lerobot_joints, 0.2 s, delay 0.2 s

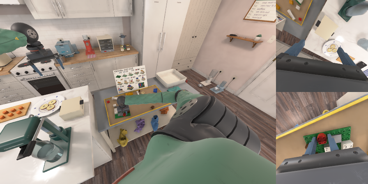R joints 23 54 -51 111 51 -83 76, 598 -333 34, 0 0 -100, 51 86 0, 37. L joints 98 18 -89 76 -84 95 -122, 899 -36 533, 0 0 -100, 0 100 0, 110. Torso joints 864. Camera 125 -62 848, 52 -51 -69, -70 -71 0
{"right_j1.pos": 22.9, "right_j2.pos": 54.1, "right_j3.pos": -50.5, "right_j4.pos": 110.9, "right_j5.pos": 50.8, "right_j6.pos": -83.3, "right_j7.pos": 76.3, "right_grip.pos": 34, "left_j1.pos": 97.5, "left_j2.pos": 17.6, "left_j3.pos": -89.0, "left_j4.pos": 75.6, "left_j5.pos": -84.2, "left_j6.pos": 94.7, "left_j7.pos": -121.7, "left_grip.pos": 100, "t1.pos": 863.7}

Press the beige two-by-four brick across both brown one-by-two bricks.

{"right_j1.pos": 23.3, "right_j2.pos": 54.7, "right_j3.pos": -50.0, "right_j4.pos": 112.2, "right_j5.pos": 51.7, "right_j6.pos": -84.4, "right_j7.pos": 76.4, "right_grip.pos": 34, "left_j1.pos": 97.5, "left_j2.pos": 17.6, "left_j3.pos": -89.0, "left_j4.pos": 75.6, "left_j5.pos": -84.3, "left_j6.pos": 94.7, "left_j7.pos": -121.7, "left_grip.pos": 100, "t1.pos": 863.9}
